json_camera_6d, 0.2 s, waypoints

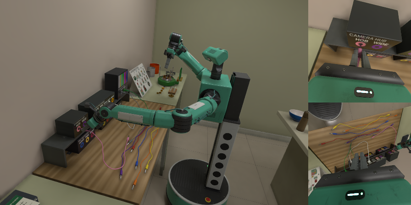R 88 -258 1377, -31 95 11, -21 5 -98, 5. L -388 147 1073, -74 52 43, 25 -39 89, 12. Base. Camera 785, 8 -91 -42
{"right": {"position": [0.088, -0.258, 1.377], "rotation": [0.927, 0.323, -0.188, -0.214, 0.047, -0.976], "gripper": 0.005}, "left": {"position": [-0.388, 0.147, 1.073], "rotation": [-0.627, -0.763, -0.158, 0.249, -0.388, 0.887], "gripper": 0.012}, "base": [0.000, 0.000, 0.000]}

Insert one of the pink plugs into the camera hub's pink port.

{"right": {"position": [0.087, -0.257, 1.377], "rotation": [0.928, 0.323, -0.188, -0.214, 0.047, -0.976], "gripper": 0.008}, "left": {"position": [-0.402, 0.144, 1.075], "rotation": [-0.617, -0.770, -0.164, 0.249, -0.388, 0.887], "gripper": 0.000}, "base": [0.000, 0.000, 0.000]}
